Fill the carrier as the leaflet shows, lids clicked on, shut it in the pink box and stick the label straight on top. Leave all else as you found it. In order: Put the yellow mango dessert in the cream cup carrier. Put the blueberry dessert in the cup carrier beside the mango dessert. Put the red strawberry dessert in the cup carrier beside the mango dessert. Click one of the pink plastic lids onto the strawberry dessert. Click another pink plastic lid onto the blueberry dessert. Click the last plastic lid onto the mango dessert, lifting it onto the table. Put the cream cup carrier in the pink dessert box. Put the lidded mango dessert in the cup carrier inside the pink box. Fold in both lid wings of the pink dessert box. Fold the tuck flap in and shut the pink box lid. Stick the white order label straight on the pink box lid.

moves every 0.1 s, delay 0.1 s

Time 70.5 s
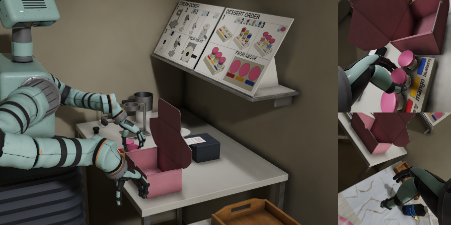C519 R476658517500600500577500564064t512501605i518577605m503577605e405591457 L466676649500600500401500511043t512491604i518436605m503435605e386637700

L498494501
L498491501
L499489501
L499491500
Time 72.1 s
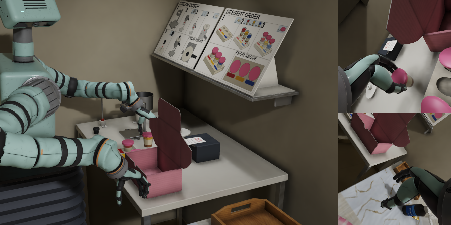C519 R476658517500600500577500564064t512501605i518577605m503577605e405591457 L484669670499600499400499500043t512491604i518436606m503435605e394629702

L513520516501497499500
L506516508
L501509503
hold
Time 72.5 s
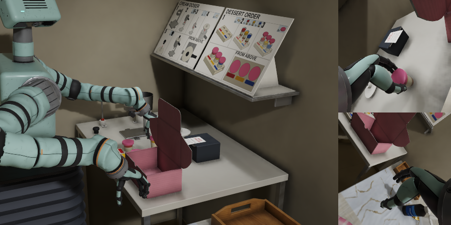C519 R476658517500600500577500564064t512501605i518577605m503577605e405591457 L488676675500600500400500497043t512491604i518436606m503435605e395631700

hold
hold
hold
Lt501487499i500508499m501505499
Lt500499500i500501500m500501500
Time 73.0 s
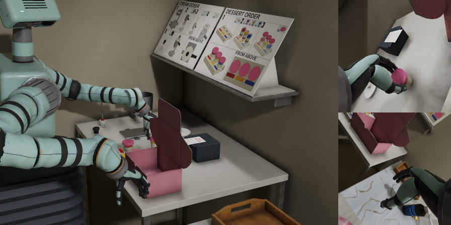C519 R476658517500600500577500564064t512501605i518577605m503577605e405591457 L488676675500600500400500497043t513491604i518435606m503435605e395631700

Lt500501500i500499500m500499500
Lt500501500i500498500m500498500
Lt500501500i500498500m500497500
Lt500502500i500497500m500497500
